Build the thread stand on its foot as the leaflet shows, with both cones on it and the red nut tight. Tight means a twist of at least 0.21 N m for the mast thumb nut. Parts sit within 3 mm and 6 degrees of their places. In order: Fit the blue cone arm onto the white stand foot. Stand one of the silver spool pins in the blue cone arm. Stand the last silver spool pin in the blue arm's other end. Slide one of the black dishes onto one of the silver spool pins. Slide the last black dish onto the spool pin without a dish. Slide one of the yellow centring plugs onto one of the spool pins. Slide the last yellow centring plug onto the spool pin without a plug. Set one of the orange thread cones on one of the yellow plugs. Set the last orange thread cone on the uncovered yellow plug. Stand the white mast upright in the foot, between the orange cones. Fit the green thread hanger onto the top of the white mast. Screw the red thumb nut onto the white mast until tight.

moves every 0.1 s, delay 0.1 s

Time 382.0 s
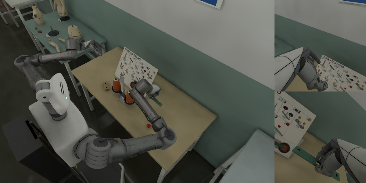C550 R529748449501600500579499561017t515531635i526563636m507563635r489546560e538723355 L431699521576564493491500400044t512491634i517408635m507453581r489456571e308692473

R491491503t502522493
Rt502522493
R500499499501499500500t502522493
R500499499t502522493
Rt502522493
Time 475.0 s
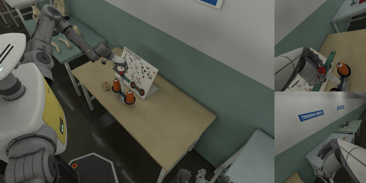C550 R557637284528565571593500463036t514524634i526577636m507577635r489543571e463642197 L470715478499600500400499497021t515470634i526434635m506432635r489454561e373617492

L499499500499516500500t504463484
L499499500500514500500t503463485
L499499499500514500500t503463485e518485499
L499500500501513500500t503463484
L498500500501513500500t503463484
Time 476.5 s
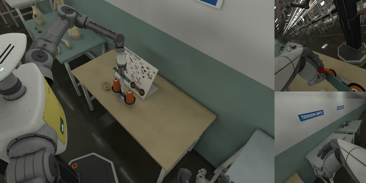C550 R557637284528565571593500463036t514524634i526577636m507577635r489543571e463642197 L470715478501600500490500599020t515469634i525434635m506432635r489454560e398619493

L498499500501532501500t503464484e526508495
L498499501501530501500t502464484
L498499501501530501500t502464485
L499499501501530501500t502464485
L499499501501530500500t502464485e521503494
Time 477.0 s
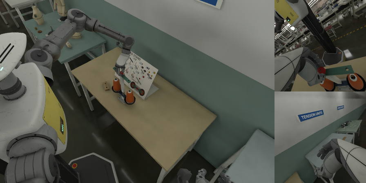C550 R557637284528565571593500463036t514524634i526577636m507577635r489543571e463642197 L470715478501600499550500587020t515469634i525434635m506432635r489454560e410623491

L499499501501530500500t502464485
L498499501502530500500t502464485
L499499500502530500500t502464485e517498494
L499499501501529501500t502464485
L499499500501529501500t501464485
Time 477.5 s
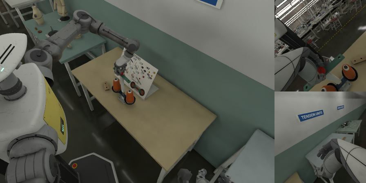C550 R557637284528565571593500463036t514524634i526577636m507577635r489543571e463642197 L470715479501600499585499552020t515469634i525434635m505432635r489454560e418623489

L499499500501530500500t501464485
L499499500501530499500t501464485
L499499500500522500500t501464485
L499499500500510500500t501464485
Lt501464485
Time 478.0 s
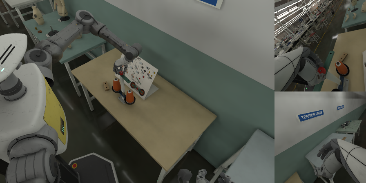C550 R557637284528565571593500463036t514524634i526577636m507577635r489543571e463642197 L470715479501600500600499501020t515469634i525434635m505432635r489454560e421624488

Lt501464485
Lt501464485
Lt500464485
Lt500464485
Lt500464485
Lt500464485
L498498501t500464485
Lt500464485
Lt500464485
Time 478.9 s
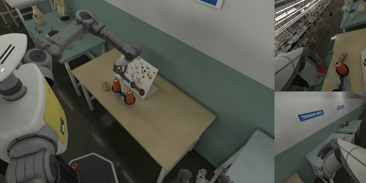C550 R557637284528565571593500463036t514524634i526577636m507577635r489543571e463642197 L470715479500600500600500497020t515469634i525434635m505432635r489454560e421624488

Lt499464485
Lt499464485
Lt499474491i499513495m500514493
Lt499492498i500504499m500504498
Lt500501500i500499500m500499500
hold
Li499499500
Lt500500499m500499500
Lt500503500i499497500m500497500
Lt499506500i500492500m501492500r500501504
Lt499506500i501490499m501491499r500501506
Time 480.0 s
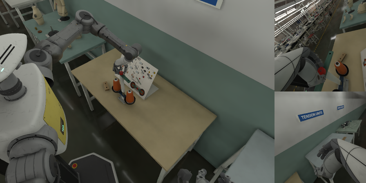C550 R557637284528565571593500463036t514524634i526577636m507577635r489543571e463642197 L470715479500600500600500496027t515472634i525431636m505429635r489454560e421624488

Lt499503500i501493500m501495500r500501507
Li501497500m501498500r500501506
Lr500502505
L499500500
hold
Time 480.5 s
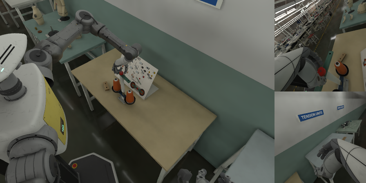C550 R557637284528565571593500463036t514524634i526577636m507577635r489543571e463642197 L470715479500600500600500496040t514477634i526421635m506422635r489456569e421623488

Lr500500501
hold
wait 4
L498499500500478500500e502499499
L498499500500456500500
L499499500500448500500
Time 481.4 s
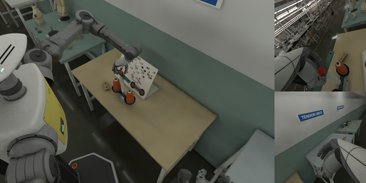C550 R557637284528565571593500463036t514524634i526577636m507577635r489543571e463642197 L470715479500600500600500508040t514477634i526421635m507421635r489457571e421623488

L498500500499451500500e487501504
L498499500499469500500
hold
L499499500500498499500
hold
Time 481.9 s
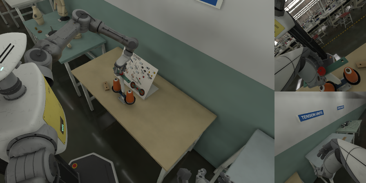C550 R557637284528565571593500463036t514524634i526577636m507577635r489543571e463642197 L470715479500600500574500568040t514477634i526421635m507421635r489457571e416623489

hold
hold
L498500499t500499500i500502500m500501500
Lt501496500i500505500m500505500
L498500499i500505500
